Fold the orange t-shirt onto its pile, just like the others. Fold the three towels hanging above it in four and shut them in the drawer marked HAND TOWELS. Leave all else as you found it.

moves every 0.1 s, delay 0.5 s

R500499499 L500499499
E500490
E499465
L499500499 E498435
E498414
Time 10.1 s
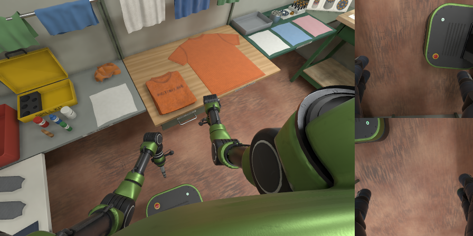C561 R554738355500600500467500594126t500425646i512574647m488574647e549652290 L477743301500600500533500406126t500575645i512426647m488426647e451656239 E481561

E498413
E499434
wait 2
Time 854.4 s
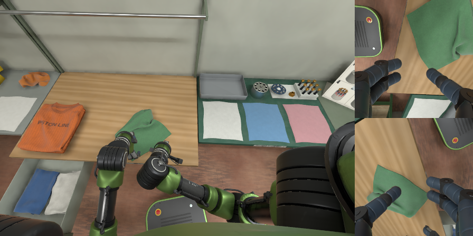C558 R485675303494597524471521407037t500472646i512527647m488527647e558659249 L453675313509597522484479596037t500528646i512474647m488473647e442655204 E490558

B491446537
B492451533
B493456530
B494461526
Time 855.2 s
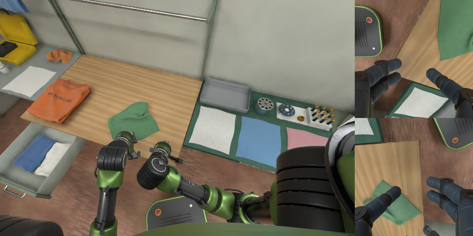C558 R485675302494597524471521407037t500472646i512527647m488527647e560659249 L453675313508597522484479597037t500528646i512474647m488473647e445655202 E490558

B499493505
hold
hold
hold
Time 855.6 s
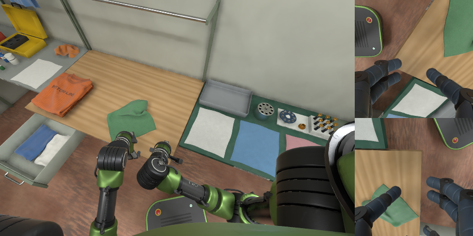C558 R485675302494597524471521407037t500472646i512527647m488527647e557659248 L453675313508597522484479597037t500528646i512474647m488473647e442655203 E490558

hold
hold
hold
E510501
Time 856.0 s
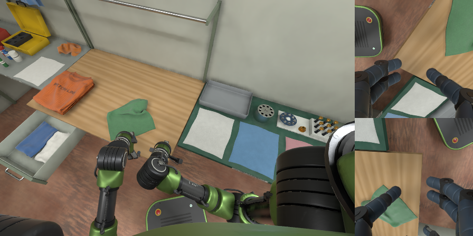C558 R485675302494597524471521407037t500472646i512527647m488527647e558659248 L453675313508597522484479597037t500528646i512474647m488473647e442655203 E490558

E533504
E558506
E570508
E559507
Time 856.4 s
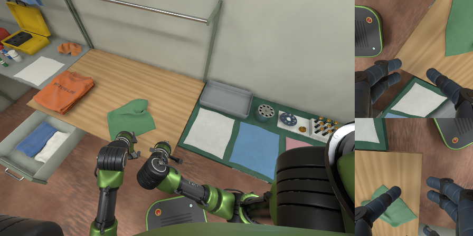C558 R485675302494597524471521407037t500472646i512527647m488527647e559659248 L453675313509597522484479597037t500528646i512474647m488473647e443655203 E490558

hold
hold
hold
hold
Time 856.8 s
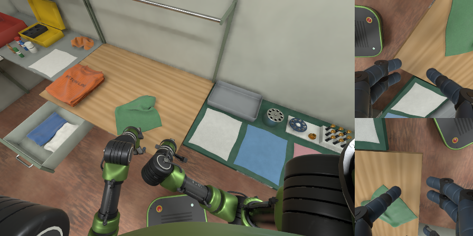C559 R494675304497597524461521410037t500472646i512527647m488527647e560659242 L463675318511597521495479598037t500528646i512474647m488473647e440655210 E496559

hold
hold
hold
R500500501 L500500500
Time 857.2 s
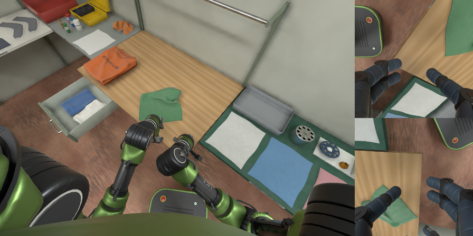C560 R509674304502597524444521420037t500472646i512527647m488527647e562658230 L482674324515597518514479597037t500528646i512474647m488473647e438654223 E508560

R500502503 L499502502
R499504507499499500500 L497504505500499500500
R499506512499498500500i500501500 L494506509499498501500t500501500i500499500
R498508517499497500500 L492508512499498501500
R498511522499497500500t500499500m500501500 L490511516499498501500m500499500
R498514527498497499500 L489513519499497501500
R497516531498496499500i500501500 L487515523498496502500t500501500i500499500
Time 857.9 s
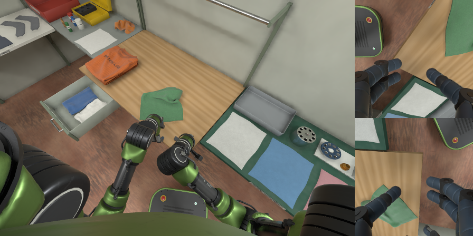C560 R509675305502597524443521420037t500472646i512527647m488527647e562658230 L482675324515597518515479597037t500528646i512474647m488473647e438655223 E508560

R497517535498496499500t500499500m500501500 L485517525498496502500m500499500
R496518537498495500500m500501500 L484519527498496502500i500499500m500499500
R496519538498495500500 L483519527498495502500
R496519538498495499500t500499500i500501500m500501500 L483519527498495502500t500501500i500499500m500499500
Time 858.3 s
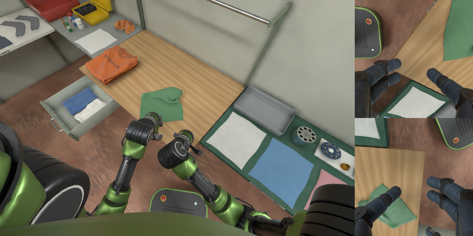C560 R509677309501597523445520419038t500472646i512527647m488527647e559658232 L480677328514597518513481597038t500528646i512473647m488473647e441655226 E508560

R496519538498495499500 L483519527499495503500
R497519538498495499500t500499500m500501500 L483519527499496503500i500499500m500499500
R497519538498495500500 L483519527499496503500
R497518538498495500500t500499500i500501500m500501500 L484518528498495502500t500501500i500499500m500499500
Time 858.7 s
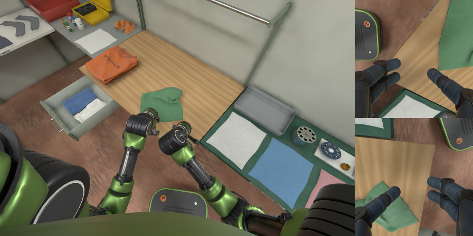C561 R507684323502598519450518415040t500471646i512528647m488528647e554658237 L474684337511598515509484598040t500529646i512472647m488472647e445657232 E508560

R496518538498495500500 L484519528498495502500
R496519538498495499500t500499500i500501500m500501500 L484519527498495502500i500499500m500499500
R496519538498495499500 L483519527498496502500
R496518537497495499500t500499500i500501500m500501500 L483518527499496502500t500501500i500499500m500499500
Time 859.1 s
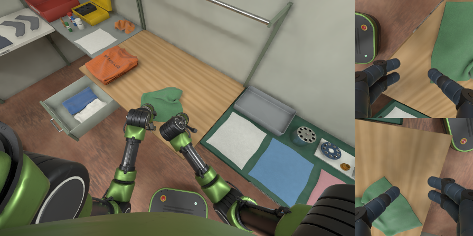C561 R506691337502599516456515412041t500470646i512529647m488529647e549657245 L468691347507599513503486599041t500530646i512471647m488471647e448658240 E508560

R497517536498495500500 L484517526499496502500
R497517534498495500500t500499500i500501500m500501500 L485517525499496502500t500501500i500499500m500499500
R498515530498496500500 L487515522499496502500
R498513526499497500500t500499500i500501500m500501500 L489513519499496502500t500501500i500499500m500499500
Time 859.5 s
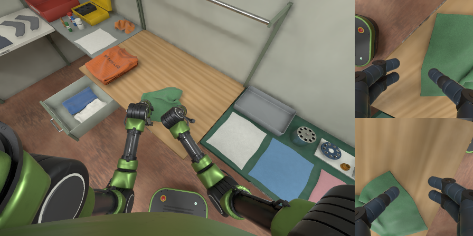C561 R504698351502599513461512409043t500469646i512529647m488529647e543654255 L462698357505599511498489599043t500531646i512471647m488471647e449658249 E508560

R499510521499497500500 L491510515499497502500m500499500
R499508517t500499500i500501500m500501500 L493507511t500501500i500499500m500499500
R499504511500498500500 L495504507500499501500m500499500
R499503506 L497503504
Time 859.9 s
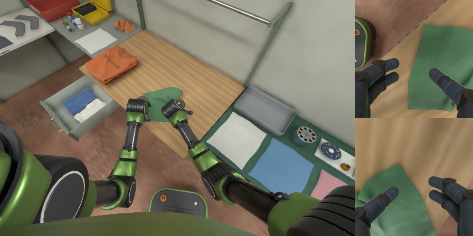C561 R503705364502600509467509406045t500469646i512530647m488530647e539649267 L456705367502600509493491599044t500531646i512470647m488470647e450658258 E508560

R500500503 L499501502
hold
hold
hold
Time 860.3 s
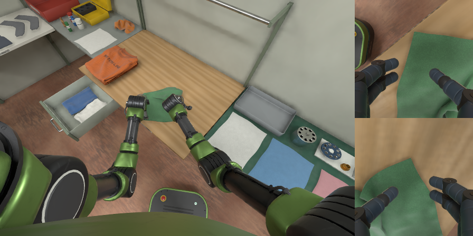C561 R502710372502600507471507405046t500468646i512531647m488531647e536645275 L452710373500600507489493599046t500532646i512469647m488469647e450657265 E508560

hold
hold
hold
L501498498
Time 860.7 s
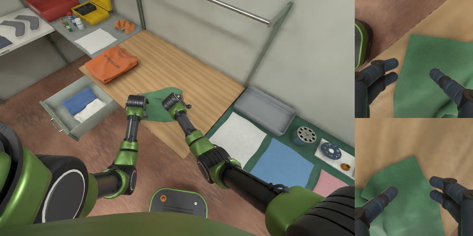C561 R502710374502600507472507404047t500467646i512531647m488531647e535643277 L451711375499600507489493599046t500532646i512469647m488469647e450656266 E508560

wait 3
R501501499t500499500i500501500m500501500 L501501499
R501502499 L501502499
R500505499 L500504500
R500507499 L500506500
R500510499501499500500 L500510500
R500512499 L500513500501499500500
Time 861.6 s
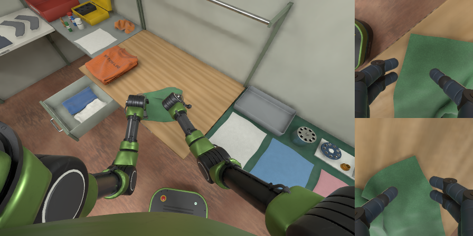C561 R502710374502600507472507404047t500467646i512531647m488531647e535643277 L451710375499600507489493599046t500532646i512469647m488469647e450656266 E508560

R500515499501499501500 L499515500
R499516499501499501500 L499516500502500499500
R500517499 L500517500
R500516499502498500500 L500517500
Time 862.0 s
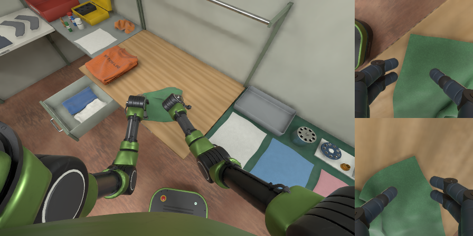C561 R502713374502600507472507404048t500467646i512532647m488532647e535643278 L451712375499600507489493599046t500532646i512469647m488469647e450656267 E508560

R500516499 L500516501501500500500
R500515499 L499515501502500500500
R500512499501499501500 L500513500
R500510499 L500510500
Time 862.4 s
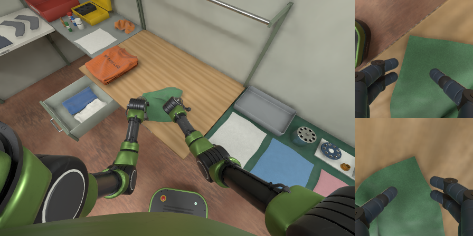C561 R501717374501600508473508404048t500467646i512532647m488532647e534642278 L451717375500600508488492599046t500532646i512469647m488469647e450656267 E508560

R500507499 L500507499
R500504499501500500500 L500504499
hold
hold
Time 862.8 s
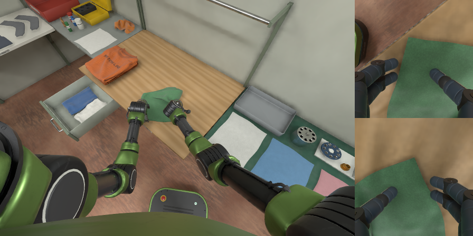C561 R501724375501600509475509404048t500467646i512532647m488532647e534641279 L450724376500600510489490599046t500532646i512469647m488469647e450656267 E508560

hold
hold
hold
R501500499
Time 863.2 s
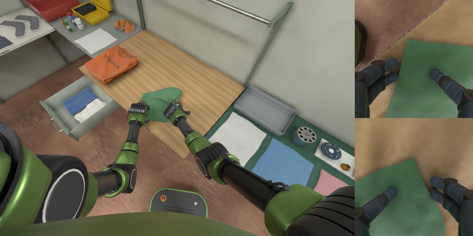C561 R501727375501599510475510404048t500467646i512532647m488532647e533641280 L450727376500599510489490599046t500532646i512469647m488469647e450656268 E508560

R501501499 L501500500
R501502499 L501501500501500500500
R501502499 L501502500
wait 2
Rm500501500
hold
R501502500t500502500i500499500m500498500 Lt500497500i500502500m500502500
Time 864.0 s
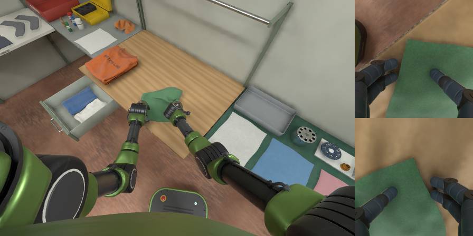C561 R501727375501599510475510404048t500467646i512532647m488532647e533640281 L450727376500599510489490599047t500532646i512469647m488469647e450656268 E508560

Rt500506499i500496500m500495499 L501502500t500494498i500504499m500504499
R501502501501500500500t500511498i500492499m500491499 L500502501t500489497i500508498m500508498
R502502502t500517495i500486497m500486497 L500501502t500484495i500513497m500513497
R502501502t500514496i500486498 L500501502501500500500i500512498m500511498
R502500502502500500500t500512497i500488498m500489498 L501499502502500500500t500488497i500511498m500511498
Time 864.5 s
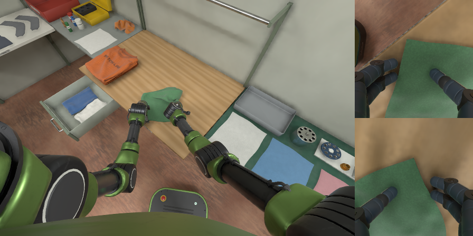C561 R501727375501599510475510404048t500467646i512532646m488532647e533640282 L450727377500599511489489599047t500532646i512468646m488468647e450656269 E508560

R501499501t500508499i500491499m500492499 L501499501t500496500i500505500m500505500
R501500501502500499500t500503500i500496500m500495500 L501500501502500500500t500501502i500501501m500501501
R501501501502500499500t500500502i500498501 L500501501502500500500t500501502i500501501m500501501
R501502502503500499500t500498502m500500501 L500502502503500500500t500501502i500500501
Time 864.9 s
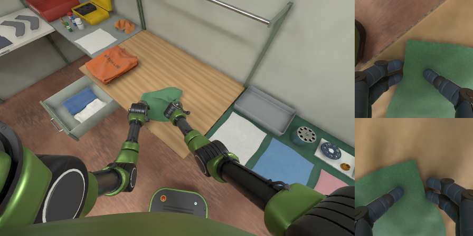C561 R501728376501599510475510404031t500477644i512526645m488524645e532639282 L450728377500599511489489599030t500522643i512475645m488475645e450656269 E508560

R501502502t500498502i500501501 L500503502503500500500t500497500i500503500m500504500
R501502502503500500500t500498502i500501502m500501502 L501502502503500500500
R501502501503500499500t500501500i500499501m500499501 L501502501503500500500t500492497i500507499m500507498
R501503501504500499500t500503499i500498500m500497500 L501502502503500501500m500506499
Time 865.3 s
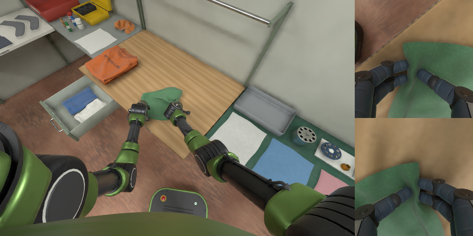C561 R501728376501599512475512404008t500489641i512514643m488514644e532639282 L450728378500599513489488599012t500513641i512484644m488484644e450656269 E508560

R501503501504500499500t500508497i500494499m500493498 L500502502504500501500t500490496i500508498m500508497
R502502501504500499500t500509497i500493499m500493498 L500501502504500501500t500493498i500506499
R502501501504500499500t500511496i500492498m500491498 L500501501504500500500t500492497i500507498m500507498
R502500500504500499500t500510496i500492497m500491497 L501501501504500500500t500491497i500507498m500508498
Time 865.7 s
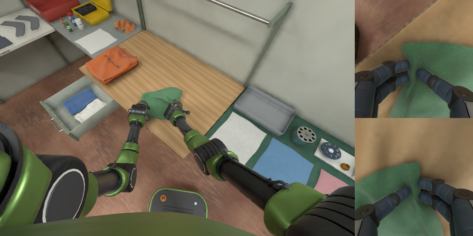C560 R501728378502599516475516404010t500486643i512514644m488514645e532638284 L450728380500599516488484598008t500512642i512486644m488487644e450656269 E508560

R502501501505500499500t500510496i500492497m500491497 L501501501505500500500t500491496i500508498
R501501501505500499500i500491497m500490496 L500501502505500501500m500509497
R501501501505500499500 L500501502506500501500t500490496
R502501501505500499500t500510495 L500501502506500501500m500509497
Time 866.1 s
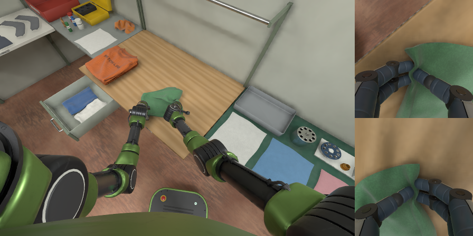C561 R501729379504598520476520405000t500492641i512509644m488509644e531639283 L450729380499598521489479597000t500507641i512491643m488490643e450656268 E508560

R502502501505500499500 L500501501505500500500i500508497
L500502500t500489495i500509497m500510497
hold
R502501499
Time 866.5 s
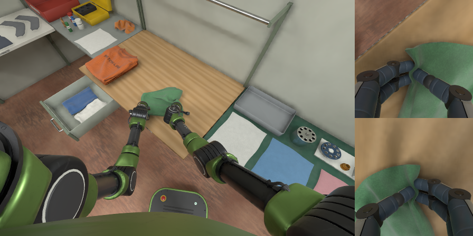C561 R501728380505597526476526406000t500493642i512508644m488509644e531640282 L450728381499597526489474596000t500507642i512491644m488491644e450656266 E508560

L500501500m500510496
hold
hold
R502501497 L501501498
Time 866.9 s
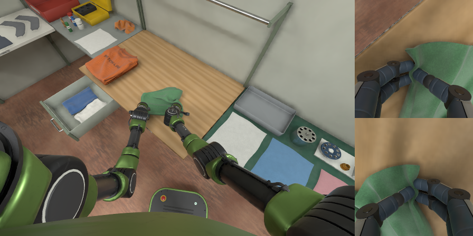C560 R501729381506595530476531408000t500493642i512508644m488508644e531640281 L450728382499595531489469594000t500507642i512492644m488491644e450657265 E508560

R503501495 L502501496
R505500491 L504500492500499501500
R507499487t500511495 L506500488t500488494
R509499484 L508499484
R510498482500500499500 L508498483i500509496
R509498483 L508498483500499500500
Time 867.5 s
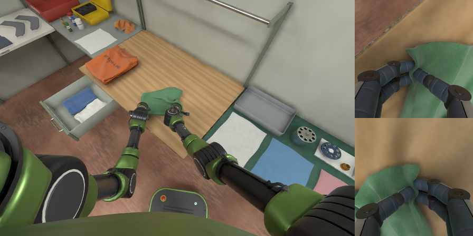C561 R501728380506595531476531408000t500493642i512508644m488508644e531640281 L450728381499595531489469594000t500507642i512492644m488492644e450657264 E508560

R508497485i500491497 L507498485
R506498489 L505498489
R504498493t500510496i500492497m500491497 L504499493t500490496i500508498m500508497
R503499497499500500500t500507497i500494498m500493498 L502498498499500500500t500493497i500505498m500506498
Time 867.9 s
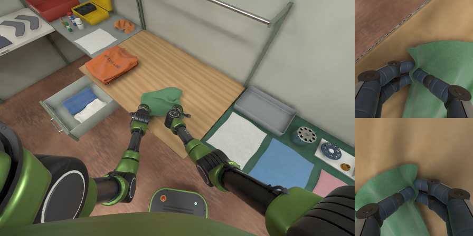C561 R503728376506595530476531408000t500493642i512508644m488508644e534644275 L452728377498595531488469594000t500507642i512492644m488492645e450657261 E508560

R502498501t500506497i500495498m500494498 L501498502t500495498i500504499m500505498
R502499504498500501500t500503499i500498499m500497499 L500498504498500500500t500498499i500501499m500502499
R501498505497500501500t500495502i500504501m500503501 L500498504497500500500t500505502i500496501m500497501
R501498505497501501500t500488503i500511502m500511502 L500498504496500500500t500513503i500489502m500490502
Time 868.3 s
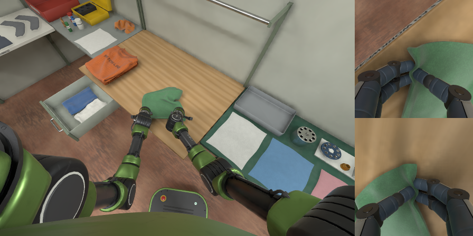C561 R505728372507595530477531408000t500493642i512508644m488508644e538648269 L454728373498595531487469594000t500507642i512492644m488492645e450658256 E508560

R502498504496500501500t500490503i500508502m500508502 L500498504496500500500t500510503i500492502m500492502
R502499504496500501500t500486501i500512501m500513501 L500498505496500499500t500514501i500488501m500487501
R501498505495500501500t500495500i500504500m500504500 L501499505495500499500t500504500i500495500m500495500
R501499504495500502500t500490500i500512500m500511500 L501499504494500499500t500510500i500488500m500487500
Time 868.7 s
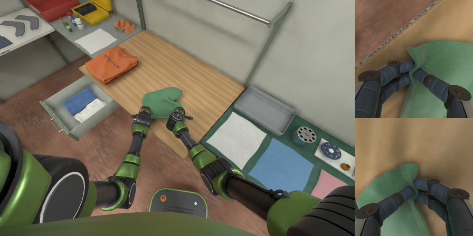C561 R506727372506596529477529407000t500492643i512509645m488509645e538648269 L455727374498596529487471595000t500508643i512491645m488491645e450658257 E508560

R501499504494500502500t500497500i500505500m500505500 L500500505494500500500t500503500i500492500m500492500
R501500505494500502500t500491500i500512500m500512500 L500500505494500499500t500510500i500485500m500484500
R501500505493500502500t500497500i500507500m500506500 L500501504493500499500t500503500i500490501m500490500
R501501503493500502500t500493500i500510500m500510500 L500502503493500499500t500507500i500486500m500486500
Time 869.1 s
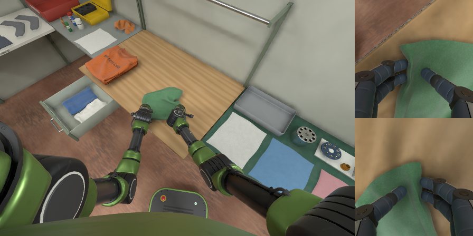C561 R506727374505597524476525406023t500479646i512519646m488519647e537647272 L454727375498597525487475596023t500521646i512481646m488481647e450657260 E508560

R501502502492500502500i500509500m500508500 L500502502492500499500i500488500m500489500
R501502501492500502500m500508500 L500503500492500499500
R501502500492500502500i500506501 L500503499492500499500
Ri500505501 Li500496501m500498500
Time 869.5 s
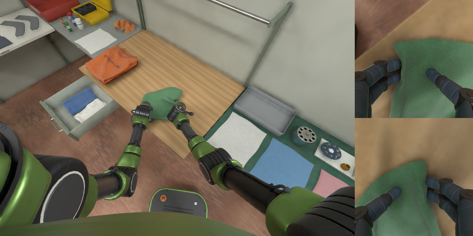C561 R506727376503599517476517405038t500471645i512527646m488527646e536644277 L454727377499599517487483598040t500529646i512471646m488471646e451657265 E508560

Ri500504501 L501501498497500500500t500498500m500497501
Rt500501500i500503501 L501501498t500492498i500505500m500505500
Rt500504499i500498500m500496500 Lt500486497i500510500m500511500
Rt500508499i500494500m500493500 Lt500484495i500514498m500515498
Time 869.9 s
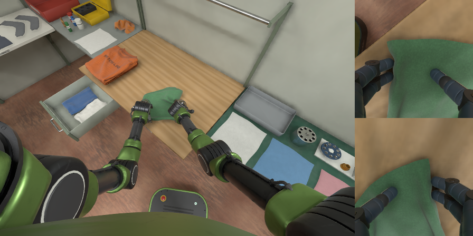C561 R507728377501600507475507403050t500467645i512534646m488534646e535640283 L454727378501600507487493599054t500533646i512462646m488461646e451655271 E508560

Rt500509498i500493499m500492499 Lt500489498i500512499
Rt500506499i500493499 Lt500495500m500507500
Rt500503500i500495500m500496500 Lt500500502i500503501
R501500498m500499501 Lm500501501
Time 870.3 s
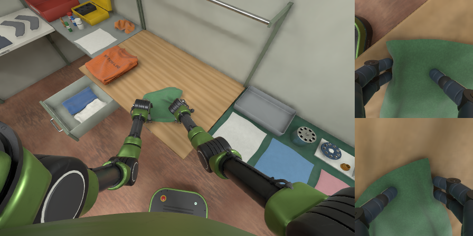C561 R507728377500600504475504403053t500467645i512536646m488537646e535638285 L454728378501600503487497599051t500530645i512462646m488461646e451654274 E508560

Rt500500501
Lt500502502
Lt500503501i500499500m500499500
R501500499500500501500t500497500i500502500m500501500 Lt500507502i500496501m500497501
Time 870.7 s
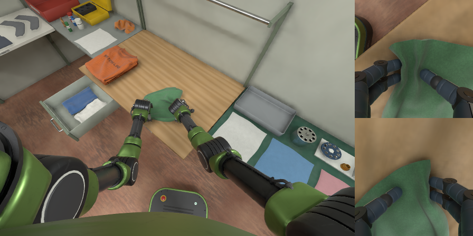C561 R507728377500600504475504403038t500475644i512529646m488530645e535638285 L454728378501600503487497599025t500517642i512475645m488474645e451654274 E508560

Rt500494500i500503500m500503500 L500500499501500499500t500512501i500494501m500495501
Rt500493501i500504501 Lt500513501i500493501m500494501
Rt500497501i500500501m500499500 Lt500508501i500498501m500499501
R500501499i500500501m500499500
Rt500505499i500497499m500496499 L501502498
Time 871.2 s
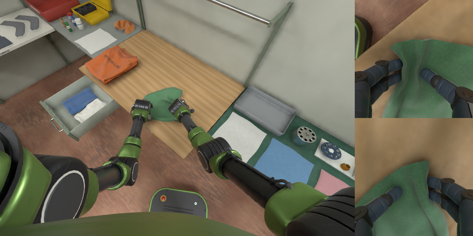C561 R507728377500600504475504403037t500474645i512528646m488529646e535638285 L454728378501600503487497599026t500518644i512476646m488475646e451654274 E508560

Rt500510498i500493499m500493499 Lt500495499i500502500m500503499
Rt500515496i500489498m500489498 L500502499t500490498i500506499m500506499
R501501499t500517495i500487497m500487497 Lt500485496i500510498m500510498
R501501499t500511497m500491498 Lt500487497i500510498m500510498
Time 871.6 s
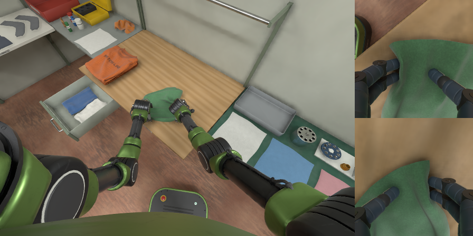C561 R507728377499600504475504403043t500470645i512529646m488531646e535639285 L454728378502600504487496599041t500530645i512472646m488471646e451654274 E508560

R501501499t500504500i500496500m500496500 Lt500493499i500507499
Rt500498502 Lt500499501m500503500
R501500498t500496503i500501502m500501502 L501500498i500501501m500500501
R501501498t500496503i500502502 L501501499t500502501i500500501
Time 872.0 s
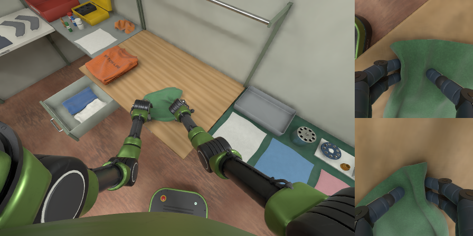C561 R506728377499600504475504403024t500480643i512522645m488522645e535638285 L454728378502600504487496599033t500525644i512474646m488475646e451654274 E508560

Rt500496502m500501501 Lt500502501i500499501
Rt500497502 Lm500499501
Rt500497502m500501501 Lt500502501i500498501
Rt500496502i500503501m500502501 L500502499t500503501m500498501
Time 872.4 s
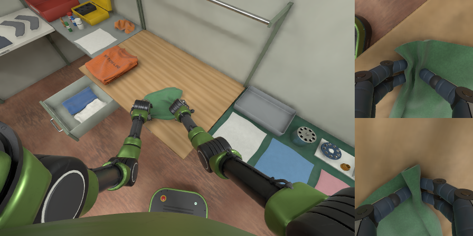C561 R507729377499600504475504403012t500487641i512516644m488517644e535638285 L454728378502600504487496599017t500517643i512482644m488482645e451654273 E508560

Rt500494502i500505501m500504501 Lt500504501i500496501m500497500
Rt500493502 Lm500497501
Rt500493502i500505501m500504501 Lt500504501
R501502499501500500500t500495502i500502502m500501501 L501502499501500500500t500501501i500499501m500500501
R501502500 Lt500495499i500503500m500503499
R501502501501500499500t500500501i500500501m500499500 L501502498501500501500t500489497i500508499m500508498
R501502502501501499500t500508497i500494498m500493498 L501502499501500501500t500483493i500512496m500513496
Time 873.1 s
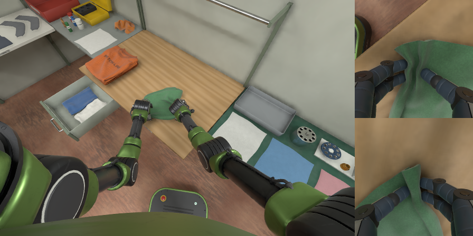C561 R506728377499600504475504403015t500485644i512516645m488517646e535638286 L454728379502600505487496599020t500519644i512482645m488482646e451654274 E508560

R501502502502501499500t500515494i500488496m500488496 L500502500502500500500t500485494i500512496m500512496
R501501502502500500500t500517492i500486495m500486495 L500501502502500500500t500487495i500510497m500510497
R501500501503500500500i500489496m500489496 L500501501503500500500m500508498
R501499501503500500500t500510496i500492498m500491497 L501501501503500501500i500508498
